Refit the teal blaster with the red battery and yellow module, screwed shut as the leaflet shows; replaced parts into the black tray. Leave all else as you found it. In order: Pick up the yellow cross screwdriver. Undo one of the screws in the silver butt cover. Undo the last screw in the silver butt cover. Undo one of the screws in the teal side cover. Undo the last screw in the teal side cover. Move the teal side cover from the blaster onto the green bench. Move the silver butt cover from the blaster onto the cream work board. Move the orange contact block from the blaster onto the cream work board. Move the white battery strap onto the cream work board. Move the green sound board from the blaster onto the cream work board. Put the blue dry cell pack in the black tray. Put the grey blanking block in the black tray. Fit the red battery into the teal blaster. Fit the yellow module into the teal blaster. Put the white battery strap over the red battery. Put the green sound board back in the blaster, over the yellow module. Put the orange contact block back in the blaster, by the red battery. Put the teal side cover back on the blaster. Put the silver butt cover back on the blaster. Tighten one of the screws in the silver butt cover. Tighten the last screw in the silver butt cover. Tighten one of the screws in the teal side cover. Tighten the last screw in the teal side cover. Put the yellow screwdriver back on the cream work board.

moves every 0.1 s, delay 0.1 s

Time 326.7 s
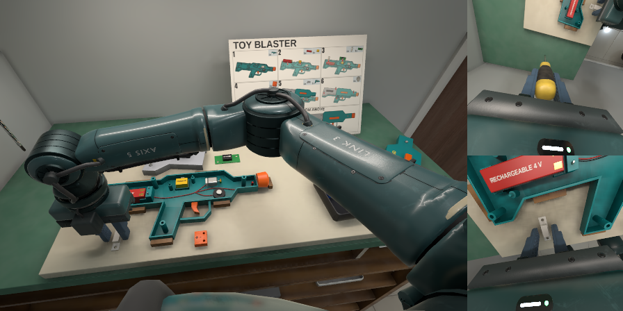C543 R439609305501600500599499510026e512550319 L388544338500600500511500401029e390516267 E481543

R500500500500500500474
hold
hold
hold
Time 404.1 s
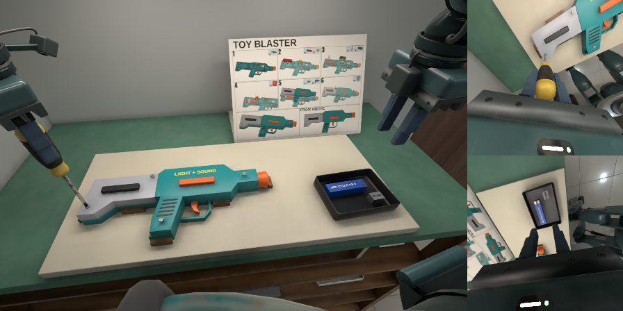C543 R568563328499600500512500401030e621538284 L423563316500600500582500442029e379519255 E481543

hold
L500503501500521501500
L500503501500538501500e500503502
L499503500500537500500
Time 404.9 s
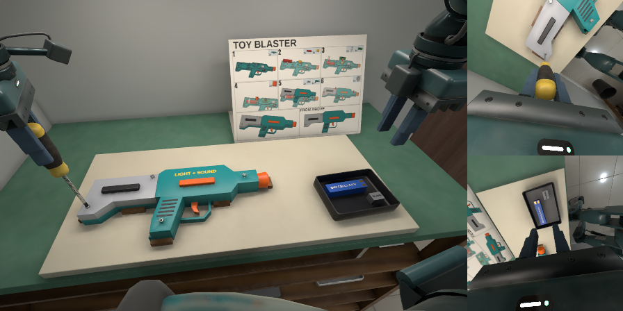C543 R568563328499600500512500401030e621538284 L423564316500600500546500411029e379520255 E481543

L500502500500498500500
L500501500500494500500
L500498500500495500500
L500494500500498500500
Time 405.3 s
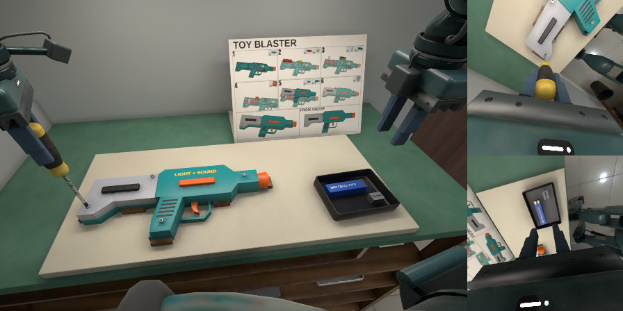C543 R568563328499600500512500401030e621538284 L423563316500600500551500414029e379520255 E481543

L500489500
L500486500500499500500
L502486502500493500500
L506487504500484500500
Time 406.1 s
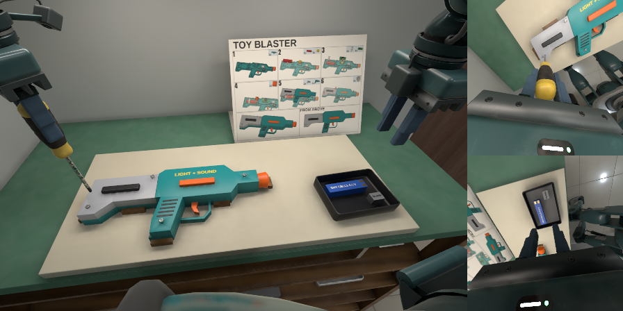C543 R568563328499600500512500401030e621538284 L429555320500600499591500458029e385513260 E481543

L521499515501441500500e518489514
L521499515501440500500e519489514
L521500515500440500500e520489513
L521500516500441499500e521489513
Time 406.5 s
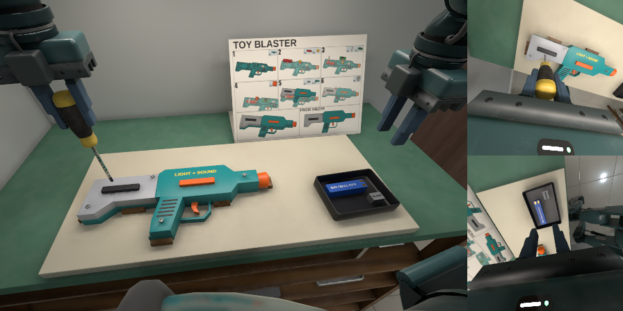C543 R568563328499600500512500401030e621538284 L438555327499600500591501542029e394508266 E481543

L521500516501441499500e521490512
L520500515501442500500e522491512
L519502514500445500500e522492511
L517504513500451500500e520494510
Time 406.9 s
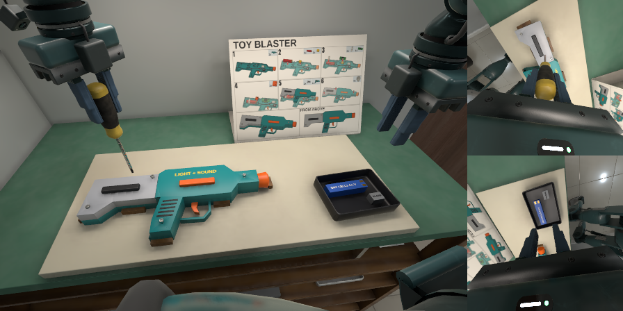C543 R568563328499600500512500401030e621538284 L446556333500600500530500595029e403504271 E481543

L512508509500463500500e514497507
L508510506501476500500
L504508503501488500500
hold
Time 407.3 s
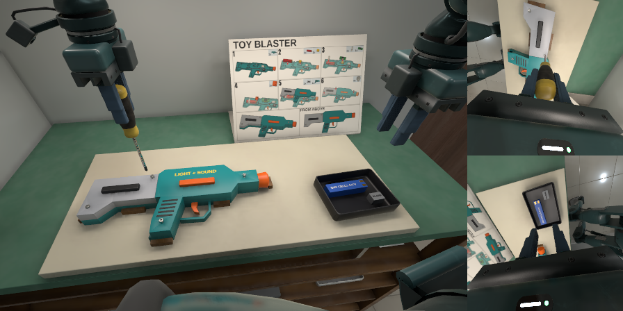C543 R568563328499600500512500401030e621538284 L450559336500600500491500600029e407504274 E481543

hold
hold
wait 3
L501502500
L503504499
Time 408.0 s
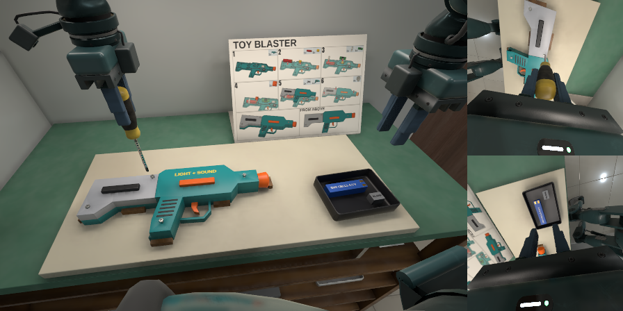C543 R568563328499600500512500401030e621538284 L450559336500600500491500600029e407504274 E481543

L504505499
L504505499
L503507500
L501509500500502500500
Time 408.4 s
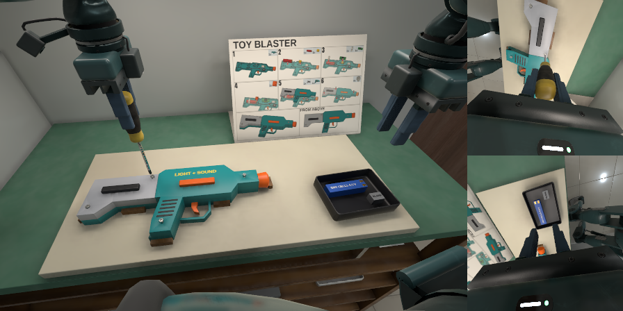C543 R568563328499600500512500401030e621538284 L452562336500600500491500600029e407505274 E481543

L500507500500512500500
L500504499500522500500
L499504500499527500500
L499503500499529500500e497505501
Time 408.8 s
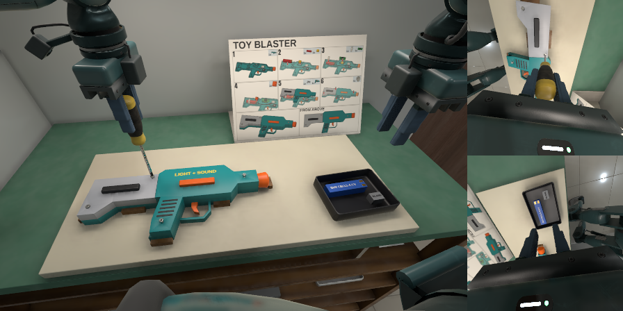C543 R568563328499600500512500401030e621538284 L452563336499600501512499599029e407506275 E481543

L499503499499529500500
L499503499500529500500
L499503499499529500500
L499503500499529500500
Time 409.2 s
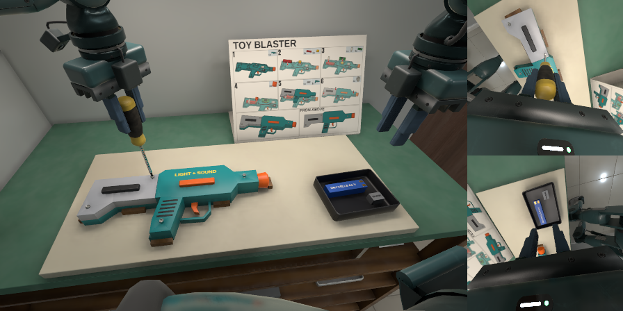C543 R568563328499600500512500401030e621538284 L451563335500600501556499583029e405509275 E481543

L500503500499529500500e499504501
L499503499500529500500
L499503499500529500500
L499503500499529500500
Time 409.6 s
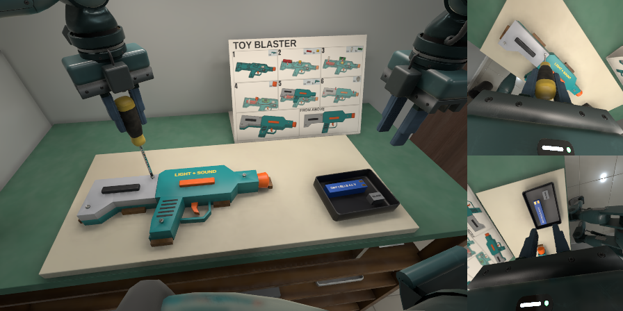C543 R568563328499600500512500401030e621538284 L451563335500600501585499553029e404511276 E481543

L499503500499529500500
L499503500499529501500
L499503499500529500500e499503501
L499503500500531500500
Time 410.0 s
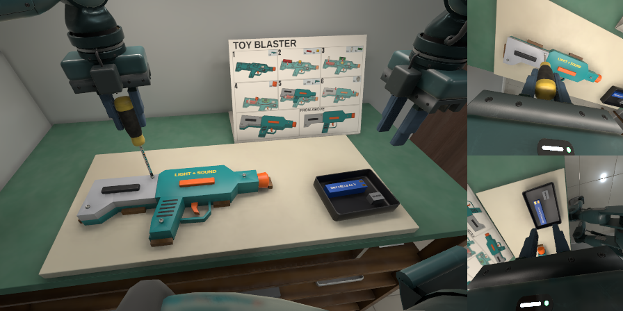C543 R568563328499600500512500401030e621538284 L451563335501600501598499519029e404513276 E481543

L499503500500539500500
L499503500499548501500e500507503
L499503500500553501500
L499503500500554501500
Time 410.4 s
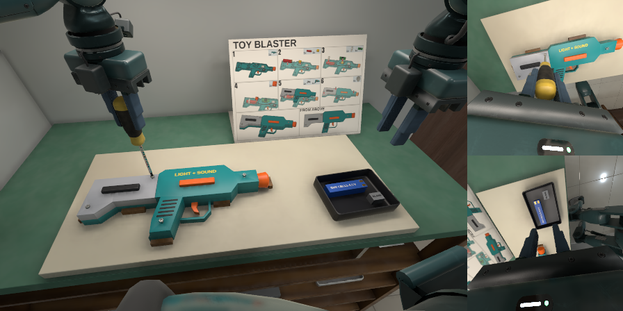C543 R568563328499600500512500401030e621538284 L451563335501600501587500452029e403515277 E481543

L499503501500555500500e500507503
L499503501499554500500
L500503501500554501500
L500503501500555501500e500507502
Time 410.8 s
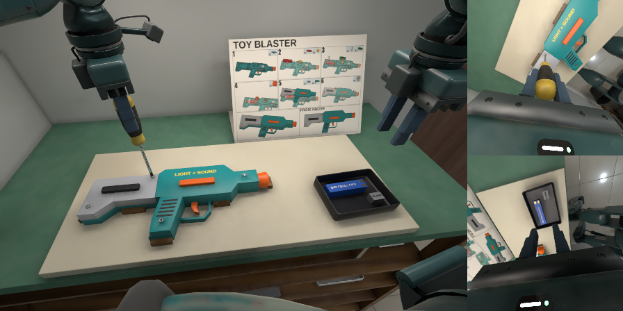C543 R568563328499600500512500401030e621538284 L451563336501600500527500404029e403518278 E481543

L500503501500554500500
L500503501500555500500
L500503500500555500500e500506502
L500503500500554500500
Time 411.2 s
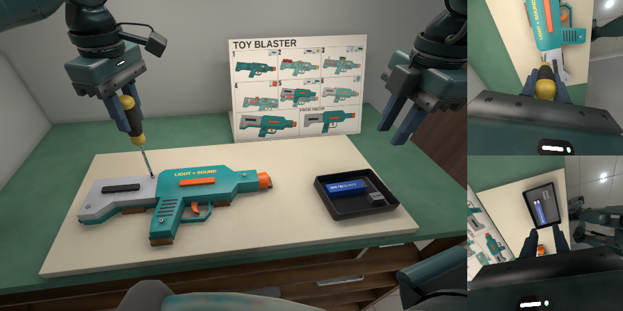C543 R568563328499600500512500401030e621538284 L451563336501600500451500413029e403521279 E481543

L500503500500554500500
L501503500500554500500e501504502
L501503500500555500500
L501503500500551500500
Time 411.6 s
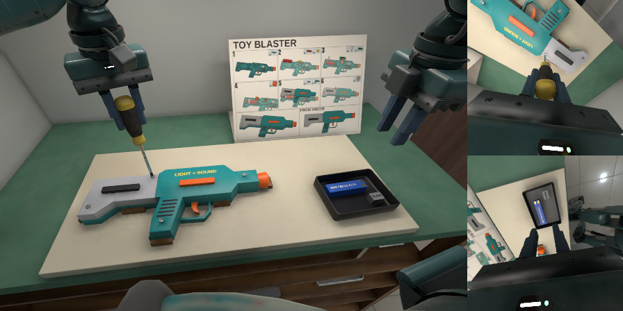C543 R568563328499600500512500401030e621538284 L451563336500600500407500464029e403522279 E481543

L500503500500532500500
L500503500499513500500
hold
hold
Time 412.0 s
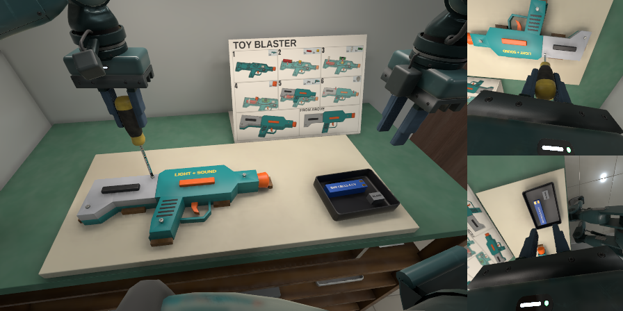C543 R568563328499600500512500401030e621538284 L451563336500600500400500502029e403523280 E481543

L500499500
L500496500500496500500
L500495500500476500500e501493499
L500497500500454500500e501493499
L499499500499443500500
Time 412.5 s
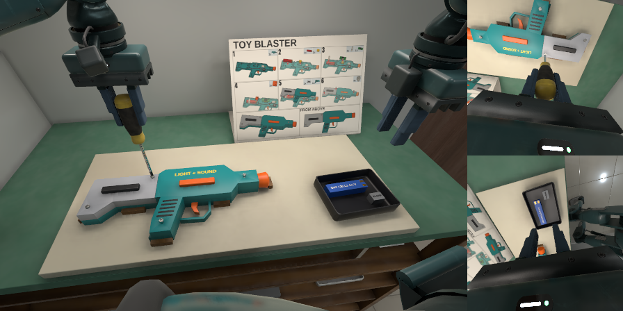C543 R568563328499600500512500401030e621538284 L451562336500600500401500488029e404522280 E481543

L499499500500440500500e500493498
L499499500500440500500
L500499499500440500500
L499500499500440500500e499493497
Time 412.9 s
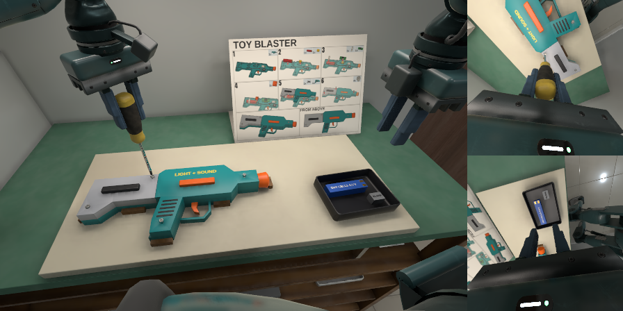C543 R568563328499600500512500401030e621538284 L451562336501600500444500417029e404520279 E481543

L499500499500440500500
L500499499499439500500
L500500499499440499500e500492497
L500500499500440500500
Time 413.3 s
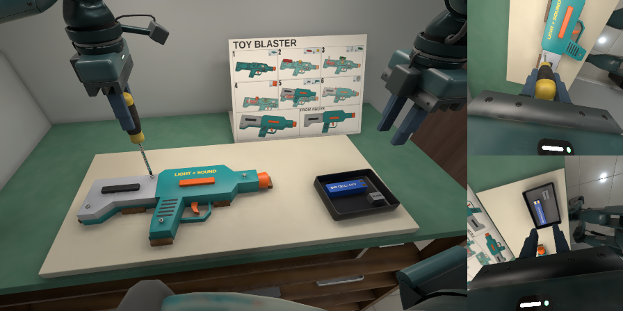C543 R568563328499600500512500401030e621538284 L451562336501600500528499404029e403518278 E481543

L500499499500440500500
L501499499500440500500e502492498
L501500500500440500500
L501500500500440500500e503491498
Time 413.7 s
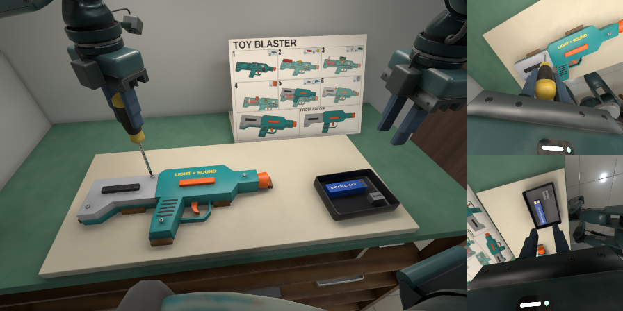C543 R568563328499600500512500401030e621538284 L451562335500600500595500470029e404513276 E481543

L501500500500440499500
L501499500500440499500e503490497
L501499500499440500500
L501499500499440500500e505489498
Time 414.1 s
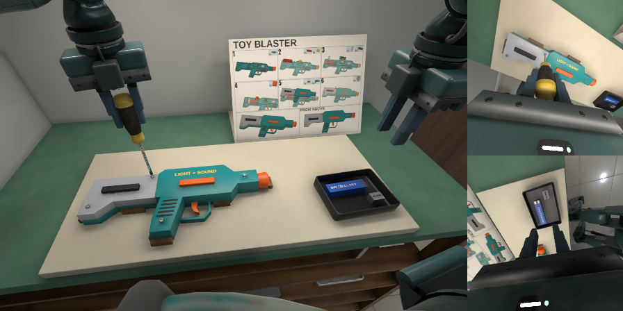C543 R568563328499600500512500401030e621538284 L451561335500600500585499553029e405509275 E481543

L501500500500439500500
L501500500500440500500
L500500501500444500500e506490497
L500503501500464500500
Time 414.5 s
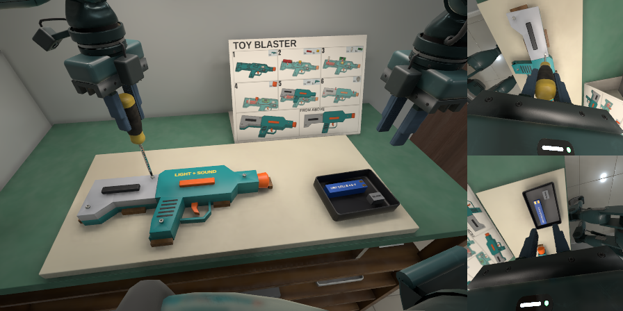C543 R568563328499600500512500401030e621538284 L452562335500600500524500597029e407507275 E481543

L500505500500489500500
L500505499500517500500
L500502499500538500500
L499501499500552500500e494509502
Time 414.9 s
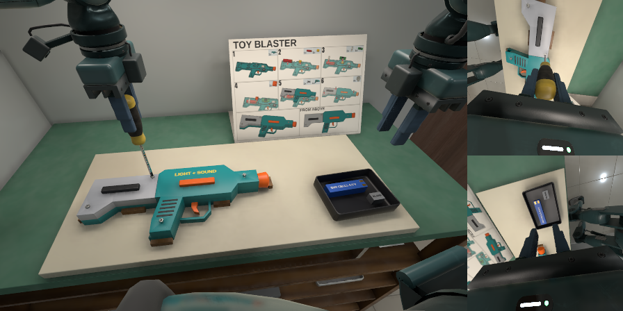C543 R568563328499600500512500401030e621538284 L452563336500600500510500599029e407507275 E481543

L499501500500558500500
L499501500500561500500e495510502
L499501500500561500500
L499501500500561500500e496509502
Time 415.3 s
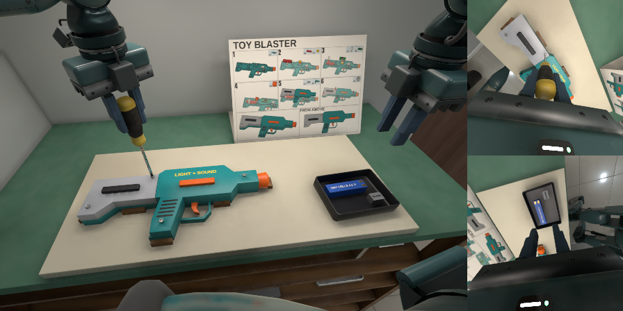C543 R568563328499600500512500401030e621538284 L452563335500600500581500559029e405511276 E481543

L499501500500562500500
L499502500500561500500
L499502500500561500500e498508502
L499502501500561500500
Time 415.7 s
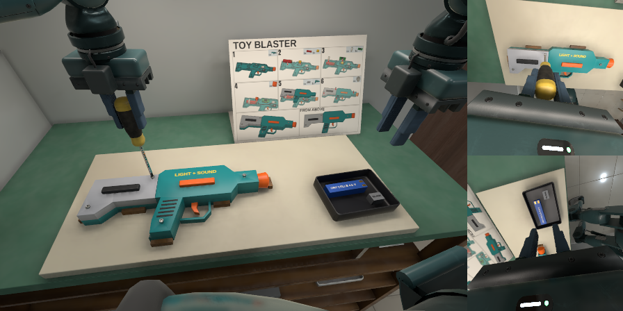C543 R568563328499600500512500401030e621538284 L451563335501600500596499474029e403515277 E481543

L499502501500561500500
L499502501500561500500e500508503
L500502501500561500500
L500502501500561501500
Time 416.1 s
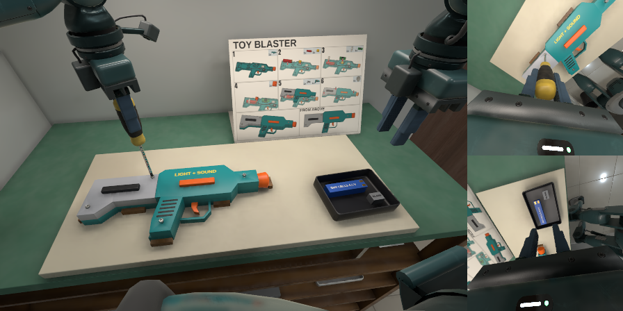C543 R568563328499600500512500401030e621538284 L451563336501600500550499413029e403517278 E481543

L501502501501561501500e501505503
L500502501500561500500
L500502501500561500500
L501502501500561500500e501505502
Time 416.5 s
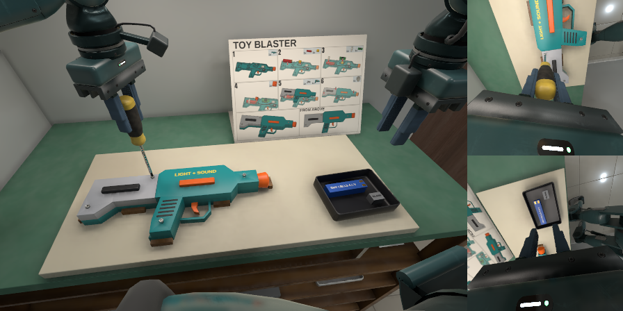C543 R568563328499600500512500401030e621538284 L451563336501600499464500407029e403520279 E481543

L501502500500561500500
L501502500500562500500
L501502500500557500500e500505501
L501502500500536500500
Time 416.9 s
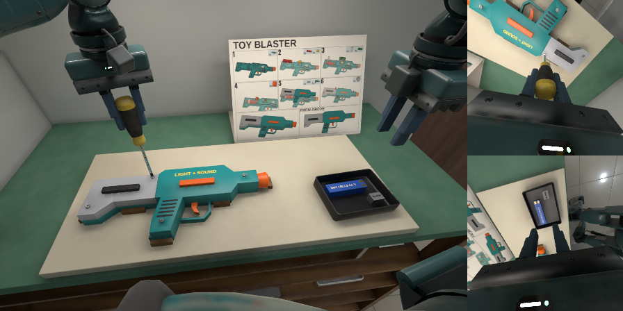C543 R568563328499600500512500401030e621538284 L451563336500600499402500480029e404523280 E481543

L501502500500514500500
L500502500
hold
hold
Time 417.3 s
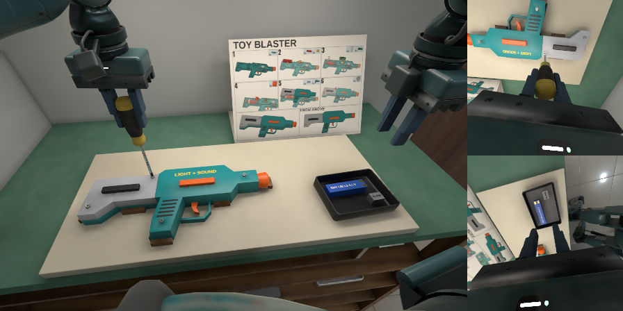C543 R568563328499600500512500401030e621538284 L451563336500600499400500502029e404523280 E481543

L500499500
L500496500500496500500
L500495500500475500500
L500497500500453500500e500493498
L500499500500442500500
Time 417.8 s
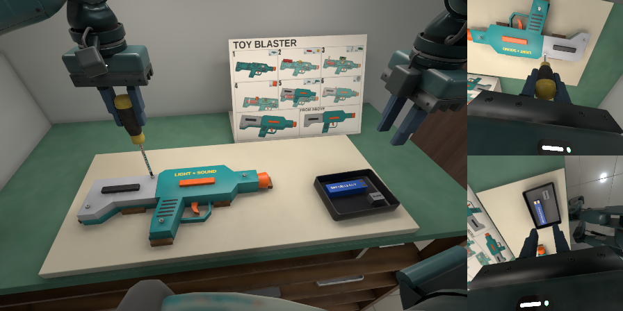C543 R568563328499600500512500401030e621538284 L451562336500600500401500488029e404522280 E481543

L499499500500440500500
L499500499499439500500e499494497
L499500499499440500500
L499499499500440500500
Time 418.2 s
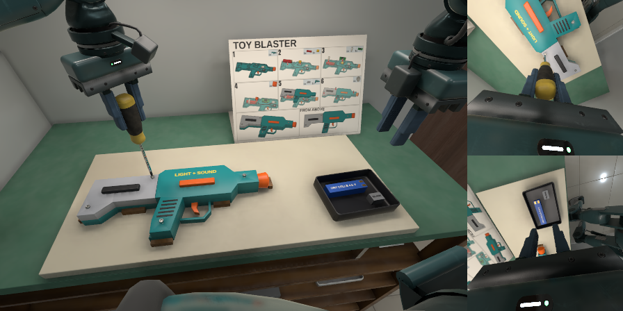C543 R568563328499600500512500401030e621538284 L451562336501600499444500417029e403520279 E481543

L499499499500441500500e499493497
L500500499500441500500
L500500499500440500500e500493497
L500500499500439500500
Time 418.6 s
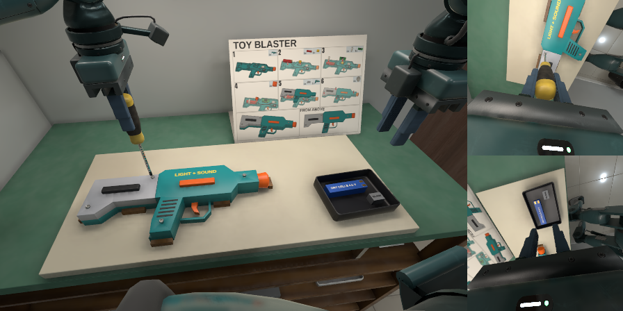C543 R568563328499600500512500401030e621538284 L451562336501600500537500407029e403517277 E481543

L500499499500440499500e501491497
L501499500500441499500
L501499500499440500500
L501500500499440500500e503491498
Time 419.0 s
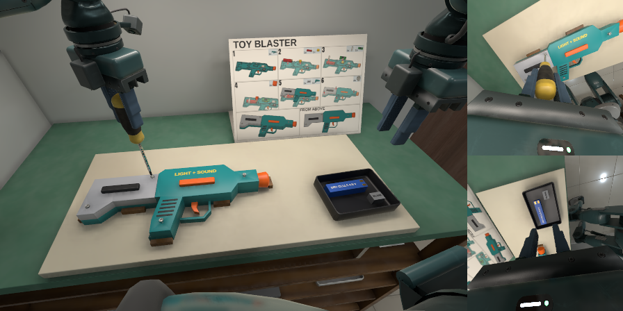C543 R568563328499600500512500401030e621538284 L451562335501600500591499459029e403514276 E481543

L501500500500440500500
L501499499500440500500e503489497
L501500500500440500500
L501500500500441500500e505489497
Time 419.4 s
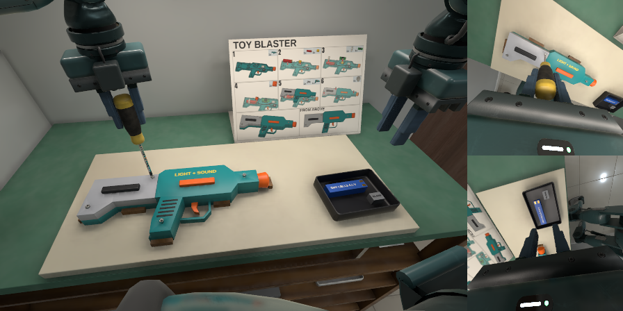C543 R568563328499600500512500401030e621538284 L451562335500600500584500554029e405509275 E481543

L501500501500440500500
L501499501500440499500
L500499501500444499500e505490497
L500503500500464500500
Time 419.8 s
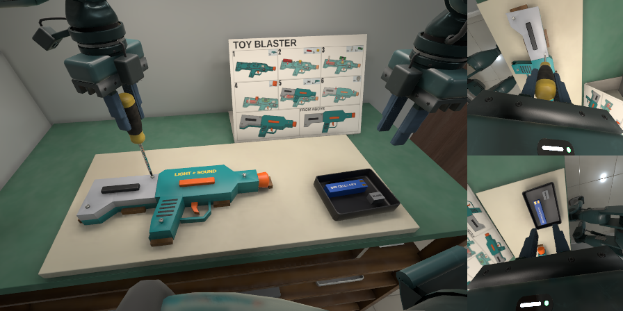C543 R568563328499600500512500401030e621538284 L452562336500600500513500599029e407505274 E481543

L500505500500490500500
L500505499500517500500
L500502499500538500500
L500501499500552500500e495509502
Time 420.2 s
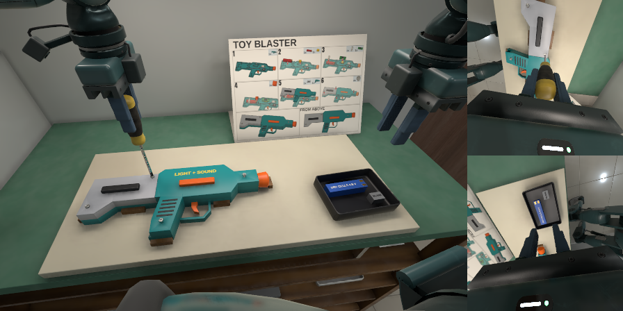C543 R568563328499600500512500401030e621538284 L452563336500600500502500600029e407505274 E481543

L499501499500559500500
L499501499500560500500
L499502500500561500500e496510503
L499502500500561500500
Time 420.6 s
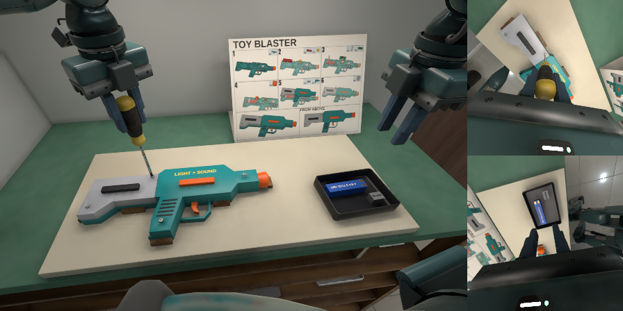C543 R568563328499600500512500401030e621538284 L451563335500600501581499559029e404510276 E481543

L499502500500561500500
L499502500500561500500e498508503
L499502501500562500500
L499502501500561501500
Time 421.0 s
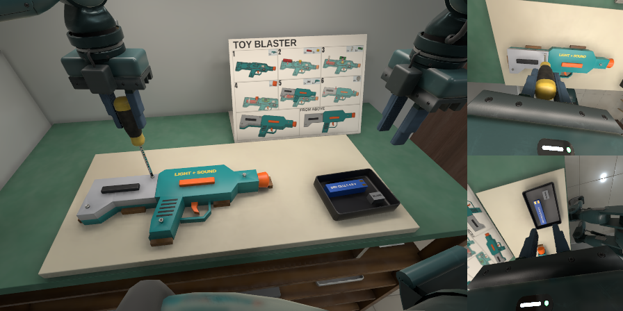C543 R568563328499600500512500401030e621538284 L451563335501600501599499484029e403513276 E481543

L499502501500562501500e499509503
L499502501500561500500
L499502501500561500500e500507503
L500502501500561500500
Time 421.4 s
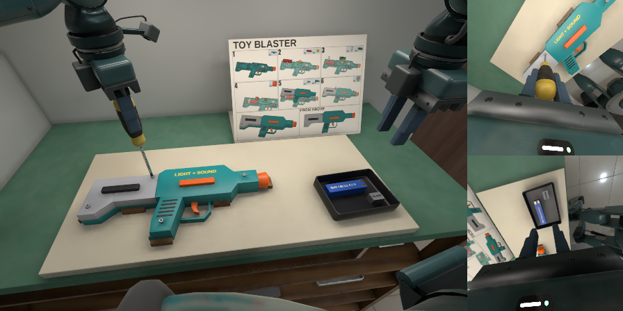C543 R568563328499600500512500401030e621538284 L451563336501600500540499408029e403518278 E481543

L500502501500561501500
L501502501500562501500e502506503
L500502501500562500500
L500502500500561500500e500504501
